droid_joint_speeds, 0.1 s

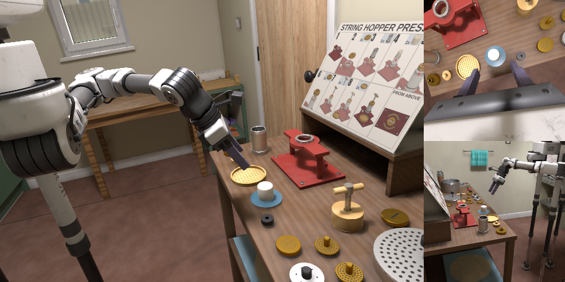R joints -98 95 83 145 107 74 -53, 602 135 148, 49 8 -87, 5 -100 -6, 68. Torso joints 672. Base. Camera 550 -480 467, -2 92 -40, 99 -5 -15

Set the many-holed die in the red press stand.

[0.37, -0.28, 0.31, -0.30, -0.01, -0.61, 1.12, 0.38, 0.000, 0.000, 0.000, 0.00]
